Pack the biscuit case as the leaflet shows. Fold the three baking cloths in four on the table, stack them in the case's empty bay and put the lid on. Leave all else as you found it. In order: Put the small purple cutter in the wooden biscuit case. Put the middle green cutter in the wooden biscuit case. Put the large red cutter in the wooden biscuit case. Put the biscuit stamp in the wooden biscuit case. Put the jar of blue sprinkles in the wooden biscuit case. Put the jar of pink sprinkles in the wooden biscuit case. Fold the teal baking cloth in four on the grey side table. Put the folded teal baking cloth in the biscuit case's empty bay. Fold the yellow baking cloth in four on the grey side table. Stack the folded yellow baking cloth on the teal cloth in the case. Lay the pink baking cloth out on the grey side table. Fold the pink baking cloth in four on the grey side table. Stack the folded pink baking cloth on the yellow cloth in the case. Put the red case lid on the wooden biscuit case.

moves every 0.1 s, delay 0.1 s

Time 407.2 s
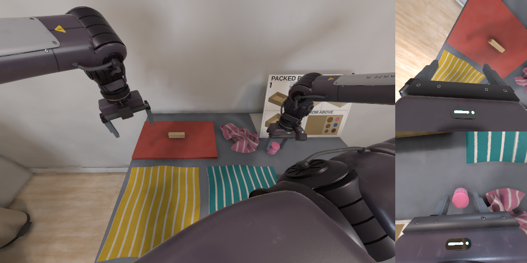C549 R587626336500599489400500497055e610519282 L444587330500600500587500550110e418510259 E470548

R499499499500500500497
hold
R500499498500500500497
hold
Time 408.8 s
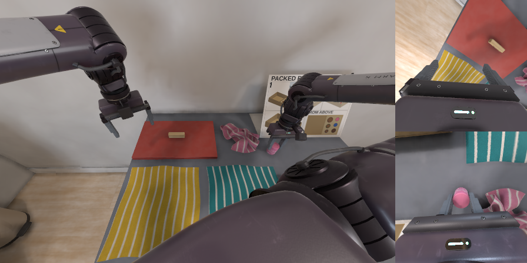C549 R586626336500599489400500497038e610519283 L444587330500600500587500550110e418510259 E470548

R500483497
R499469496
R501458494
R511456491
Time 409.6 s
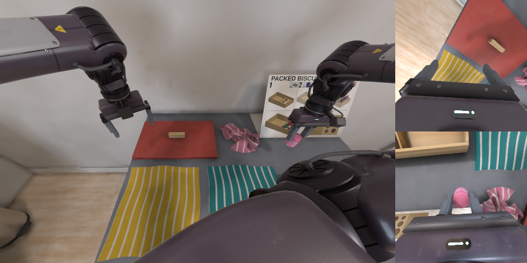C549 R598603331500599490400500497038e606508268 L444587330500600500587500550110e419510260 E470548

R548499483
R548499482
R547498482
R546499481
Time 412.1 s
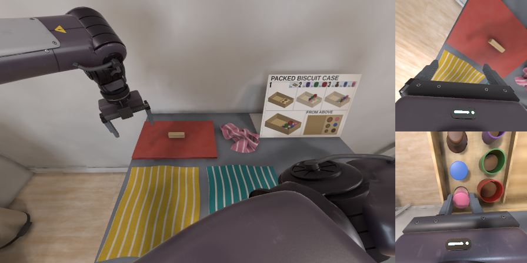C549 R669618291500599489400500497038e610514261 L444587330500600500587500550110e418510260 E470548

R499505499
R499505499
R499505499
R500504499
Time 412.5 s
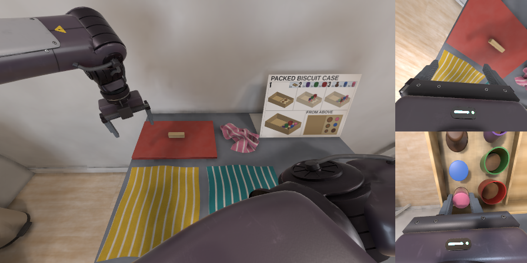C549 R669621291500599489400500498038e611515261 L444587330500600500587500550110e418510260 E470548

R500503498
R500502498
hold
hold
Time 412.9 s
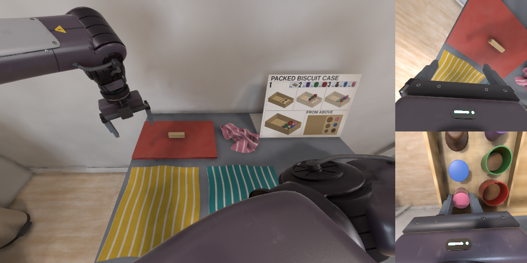C549 R669622291500599490400500498038e611516261 L444587330500600500587500550110e418510260 E470548

R499502499
hold
hold
R499501499
R499500498500500500509
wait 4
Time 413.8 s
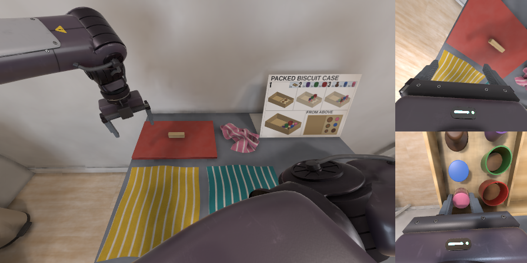C549 R669622291500599489400500498038e611516261 L444587330500600500587500550110e418510260 E470548

R500499499
hold
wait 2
R499494499
R499487500
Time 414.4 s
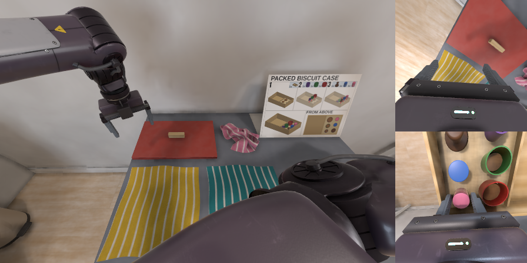C549 R669622291500599489400500498047e611516261 L444587330500600500587500550110e418510260 E470548

R499477500e496493499
R499470500
R495470501502503500500
R491473502503506500500
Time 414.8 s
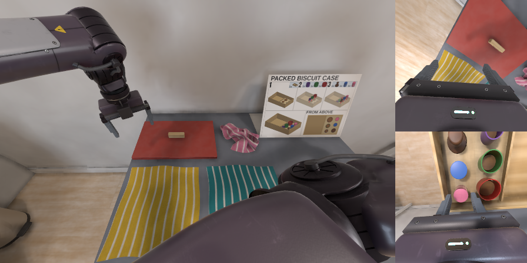C549 R669613292500599489400500498047e609512260 L444587330500600500587500550110e418510260 E470548

R488478503504509500500
R486483504505511500500
R486486504505511499500e497499481
R488489504504510499500e506515474
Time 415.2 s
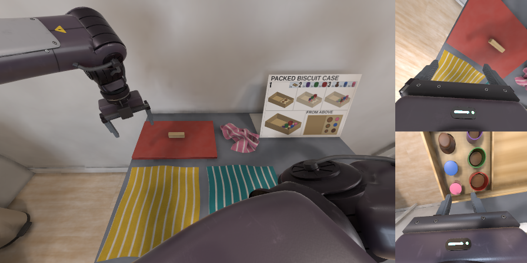C549 R664604294500600495401500510047e605507253 L444587330500600500587500550110e418510260 E470548

R491492502503507500500e512526476
R495495500502504501500e511524484
Re507514494
R498499500
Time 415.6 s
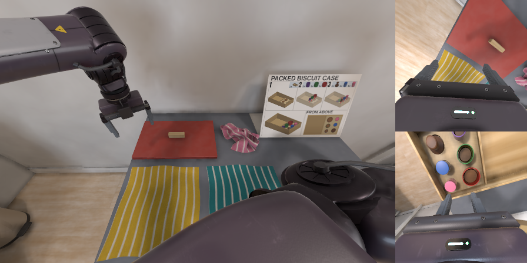C549 R660600295500600500402500521047e608515243 L444587330500600500587500550110e418510260 E470548

hold
hold
R500499498
R501495498e501496502 L500495498e502496501
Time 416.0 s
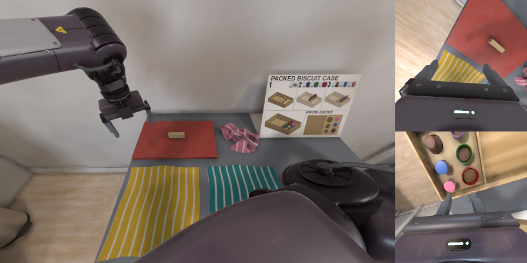C549 R660600295500600500402500522047e609516242 L444587330500600500587500550110e418510260 E470548

R500488498e501489502 L500488498e502489501
R499480499e501482502 L500480499e502483501
R499475499e500478502 L499475498e503479501
R500474498e500478503 L499474498e504478501
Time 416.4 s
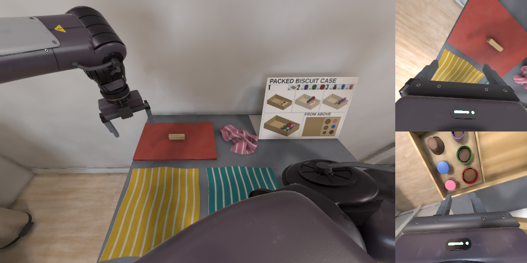C549 R660600295500600500402500522047e608516242 L444587330500600500587500550110e418509260 E470548

R500477498e501480502 L500478499e503480501
R500479499e501480502 L500480499e503480502
R499480499e501480502 L500480499e502480502
R499479499e501480502 L500479498e502480502
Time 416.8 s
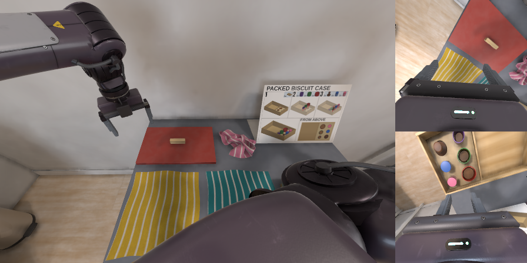C549 R660598295500600500402500522047e608514243 L444586331500600500587500550110e419508259 E470548

R499479499e501480502 L500479498e502480502
R499482499e502481502 L499482498e501481502
R500488498e503486501 L499488498e500485503
hold
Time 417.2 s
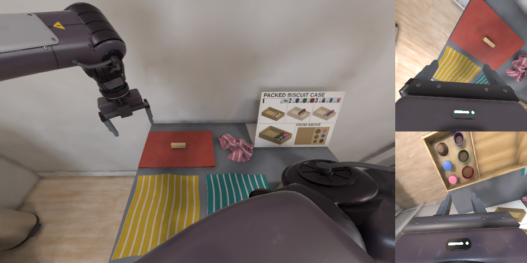C549 R660599295500600500402500522047e608516242 L444586330500600500587500550110e419509259 E470548

L500499499
hold
hold
hold
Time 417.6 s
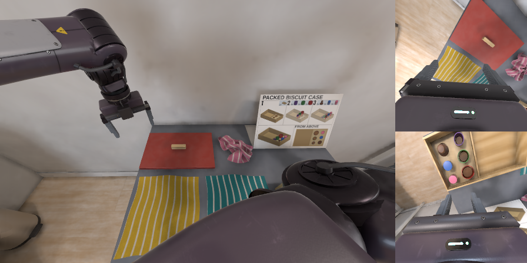C549 R660600295500600500402500522047e609517242 L444588331500600500587500550110e418510260 E470548

B499500498
B492497490
B480494477
B468490462
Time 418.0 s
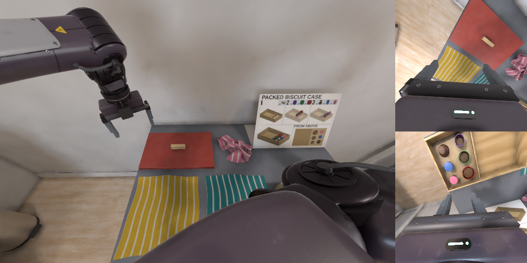C549 R660600295500600500402500522047e610516241 L444588330500600500587500550110e419510259 E470548

B457488450
B448486440
B443485433
B440484429
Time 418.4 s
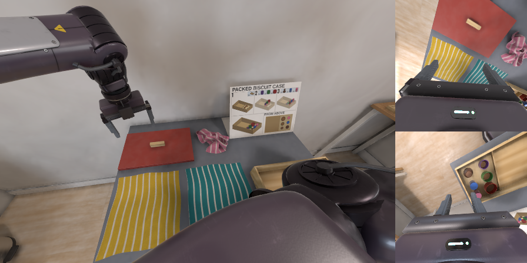C549 R661601294500600500402500522047e609517241 L445587330500600500587500550110e418509258 E470548

B440484429
B442485432
B448487438
B455488446
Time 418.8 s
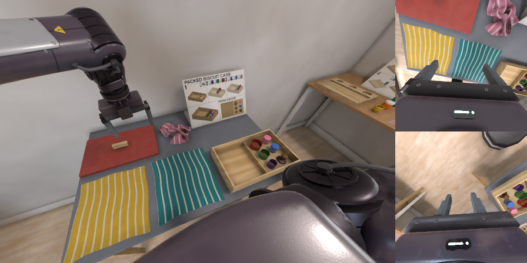C549 R660600295500600500402500522047e608516242 L443587330500600500587500550110e417510259 E470548

B465490457
B476493471
B488497485
hold
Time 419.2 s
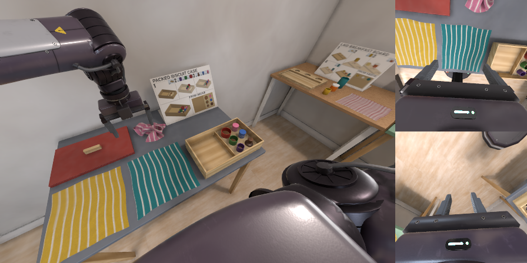C548 R659601296499600500402499522047e607517243 L443587331499600500587500550110e416510261 E470548

hold
hold
hold
hold
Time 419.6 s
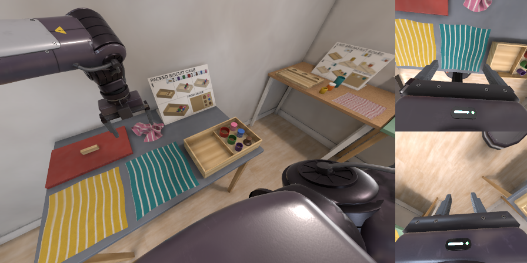C549 R660600295500600500402500522047e609516242 L444588331500600500587500550110e419510259 E470548

hold
R499499498
hold
hold
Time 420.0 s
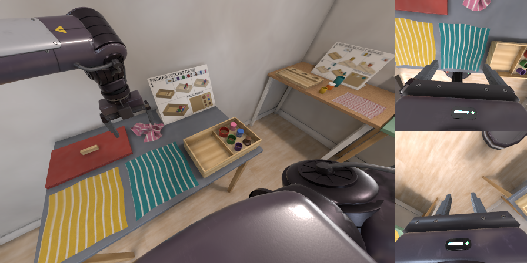C549 R660600295500600500402500522047e608517242 L444587331500600500587500550110e418510260 E470548

hold
E510503
E535509
E567518
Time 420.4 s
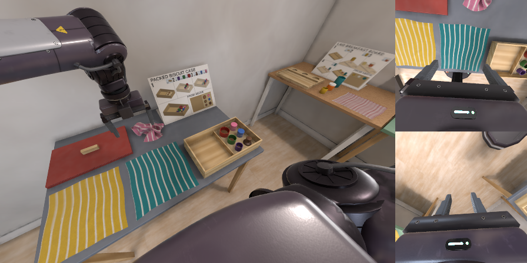C549 R661600294500600500403500522047e609516241 L445587331500600500587500549110e419510260 E471548

E591524
E598526
E583522
E552514
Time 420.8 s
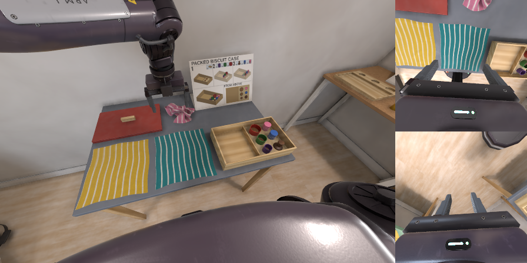C554 R672599239500600500415500553047e606515206 L481586345500600500598500518110e433508287 E490553

hold
hold
hold
hold
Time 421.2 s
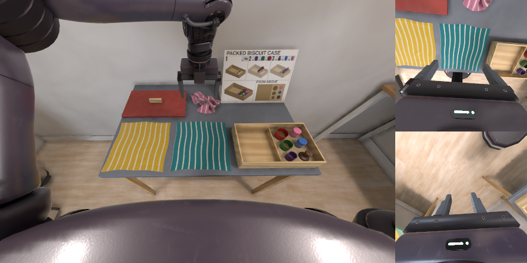C556 R671598209500600500426500567047e600514188 L501585347500600500600500500110e444507298 E500556

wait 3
R499501502501500500500
R499504509502501501500
R498509519504501501500
R498513529506502502500
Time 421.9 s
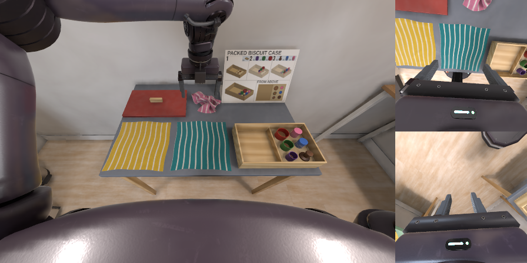C556 R671599210499600501427498568047e601515188 L501585347500600500600500500110e444507299 E500556

R497517540508503503500e514512506
R494519550509503504500e516513508
R489519560511504506500e518518508
R485518570513504508500e520522510
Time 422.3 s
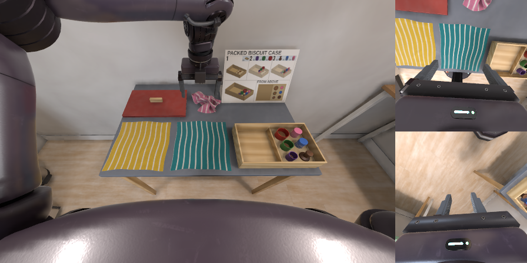C556 R670606228495599512429488570047e606520190 L501585347500600500600500500110e444507298 E500556

R479516578514504509500e521524513
R472511586514504511500e521524516
R464504592514504514500e522524520
R454498596514504516500e522526524
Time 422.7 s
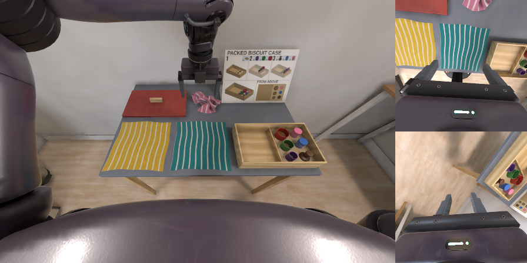C556 R661613262482593532438464569047e614529195 L501585347500600500600500500110e444507298 E500556

R444493594511503519500
R433491587507502521500
R425495575500502521500e519526540
R419500559492501520500e518525545
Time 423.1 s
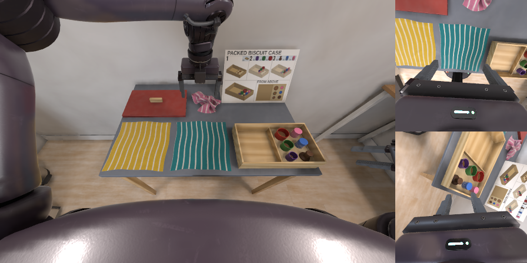C557 R637612303459579547455438565047e623541207 L501585347500600500600500500110e443507298 E500556

R418504545486501517500e514521549
R420503535483500513500e511513552
R422500526482499509500e506508554
R426497520481500504500
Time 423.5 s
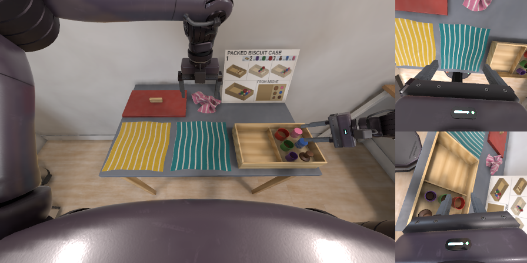C557 R602613325440573533472442577047e630549227 L501585347500600500600500500110e443507298 E500556

R432494514481500500500
R439493507482501496500e494489553 Le504501501
R447492503484502492500e491481548
R454491499485503489500e486476547
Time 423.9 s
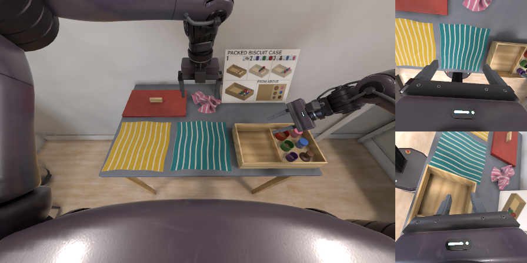C557 R573611331439579511472466590047e629549249 L501585346500600500600500500110e444507297 E500556

R463492497487505487500e484476542
R472493496490506485500e482473536
R480493495492507484500e479471532
R486493495494508484500e479473527
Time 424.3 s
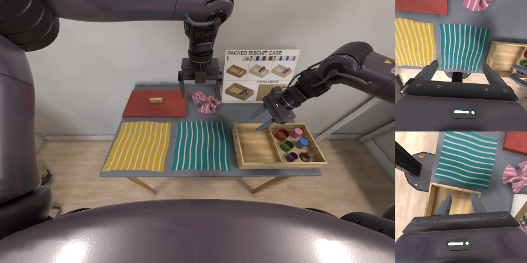C557 R556608331457590498474490596047e623538267 L502585346500600500600500500110e444507297 E500556

R491493496497508484500e479472522
R495494496498508485500e479473518
R499493498499508486500e480475514
R501493498501507487500e482479511
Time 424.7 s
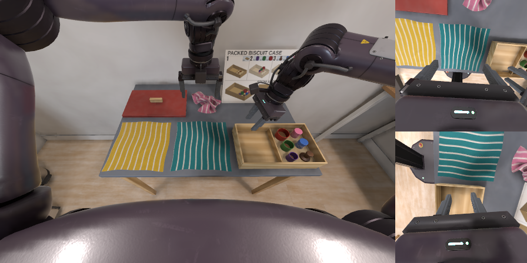C557 R552606330479598496485501599047e614525276 L502585346500600500600500500110e444507297 E500556

R502494498502507489500e484482508
R502495499501506491500e486485507
R502495499501504493500e488489506
R502497499501503496500e492492503
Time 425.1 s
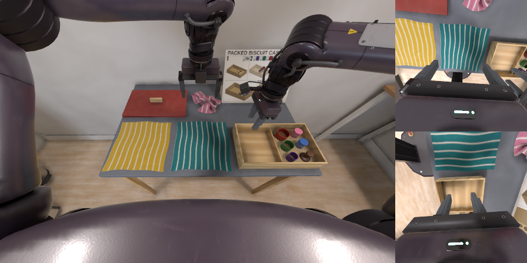C557 R554603330496600499496501600047e608517279 L502585346500600500600500500110e444507297 E500556

R501498499501501498500
hold
hold
R498500500500500500497 L497502499500502500460
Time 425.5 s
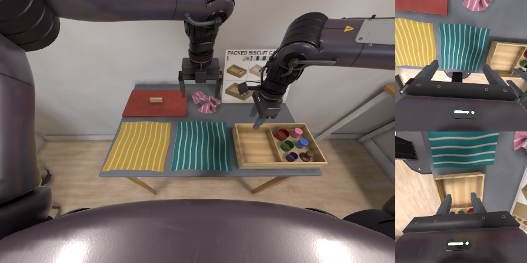C557 R554602330500600500499500600047e606515279 L502585346500600500600500500110e444507297 E500556

R496502502 L495504500500505500460e501498499
R494504505 L493508501500510500460e500496497
R494506508500501500500 L490511503500514500500e498499499
R493507509 L489513503500515500460e496503502
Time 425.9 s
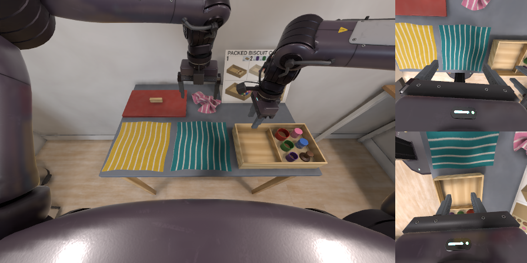C557 R553604331500600500498500600047e605515281 L500587347500600500600500491103e444506297 E500556

R493508509500500500497 L489514503500516500460e495505503
R493508509 L489514503500516500460e494507504
R493508509500500500497 L489514503500516500500
R493507509 L489514503500516500500
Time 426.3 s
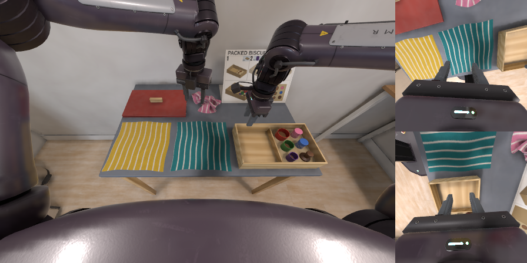C557 R551608336500600500499500600041e601516285 L496593349500600500595500468046e441507298 E500556

R493507509501501500496 L489514503501516499500
R493507509 L489514503501516499500
R493507509 L489514503500516500500
R493508509 L489514503500516500500
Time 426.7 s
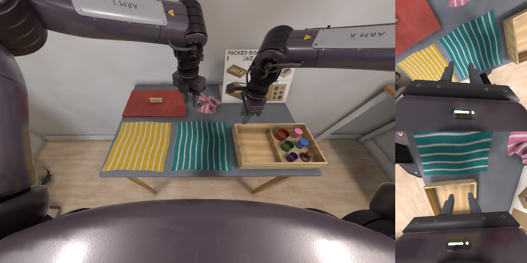C557 R548611340500600500500500600034e598517289 L492600351500600500584500445035e438509299 E500556

R493508509 L489514503500516500500
R493508509 L489514503500516500500
R493507509500501500500 L489514503500516500500
R493507509 L489514503501516500500e497510505
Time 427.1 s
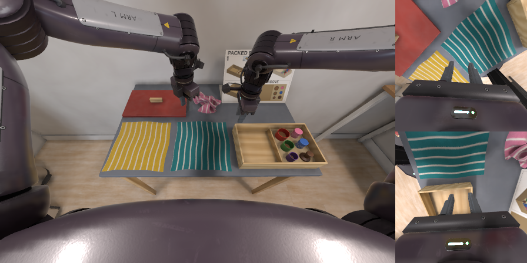C557 R545615345500600500500500600034e594519293 L487606352500600500568500426035e437511299 E500556

R493507509 L489514503501516500500e494514507
R494508508 L489514503500516500500e494516508
R494508508 L490513503500516500500e495515507
R494508508 L490514503500516500500e496514506
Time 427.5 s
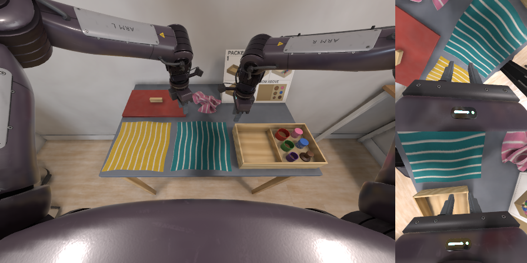C557 R543619349500600500501500600034e589521297 L483613354500600500547500412035e434515302 E500556

R494508508 L490514503500516500500e497514506
R495508507 L491514503500516500500e498512505
R495509506500501499500 L492514502500516500500e499512505
R496509507 L492514502500516500500e498514505
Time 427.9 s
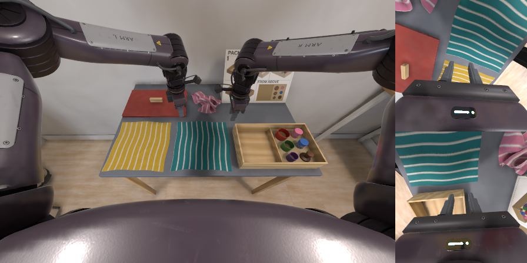C557 R540623353500600500501500600034e585524300 L479619356500600500524500403035e431520304 E500556

R496510507 L492515503501516500500e498516506
R494515509 L492520504501512500500e499520507
R494522511e488522511 L492526505500508500500
R495531511e487529512 L493534507500504500500e504527508
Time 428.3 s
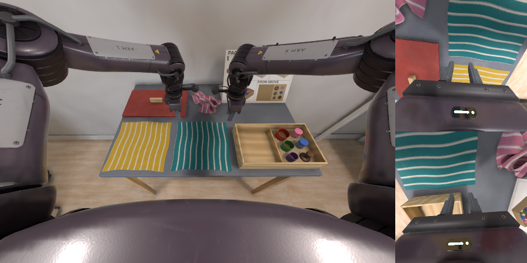C557 R538628357501600500502500600034e581527303 L476627358500600500502500400035e429527306 E500556

R496536510 L496538508e506534509
R498536508 L498537507
R499531506 L499531506
R500521503e493523504 L499521503e506522504
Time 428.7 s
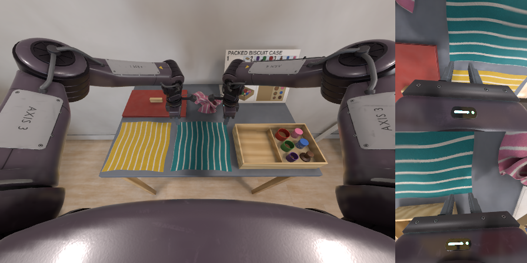C557 R537643361501600499502501600034e575539307 L474643362500600500498500400035e432539308 E500556

R500512501e496518502 L499512501e503518503
L499505499
R499500499
hold
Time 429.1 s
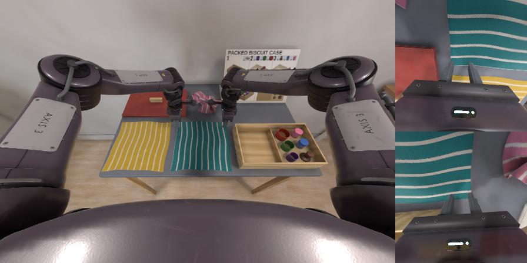C557 R537650363501600499502501600034e574545308 L473650363500600500499500400035e432545309 E500556

hold
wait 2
R501499499 L500499498
R501499498
R501499498
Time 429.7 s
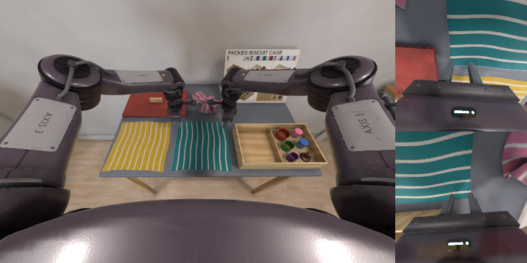C557 R537650363501600500502500600034e574545308 L473650363500600500498500400035e432545309 E500556

hold
L499499498
hold
R500500499 L500500498
R500502499 L500502499
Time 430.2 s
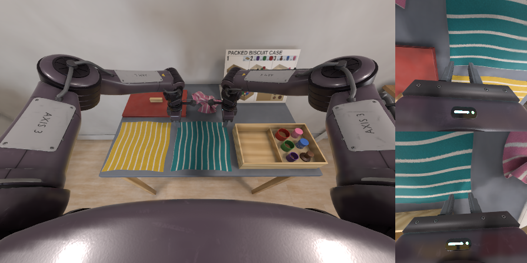C557 R537650363501600500502500600034e574545308 L473650363500600500498500400035e432545309 E500556

R500506498 L501506499
R499510498 L502509498
R499511498 L502510498
R499508499 L500509499
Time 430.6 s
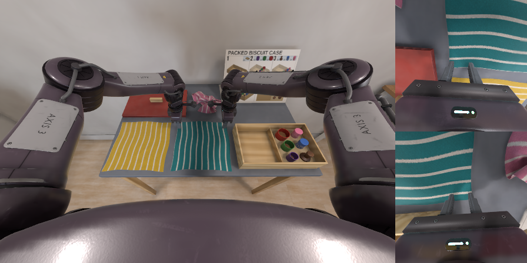C557 R537653363500600500502500600034e573547308 L474652363500600500498500400035e433547310 E500556

R500506499 L500506499
R500504498 L500504499
R500502498 L500502499
R500503498 L499502499
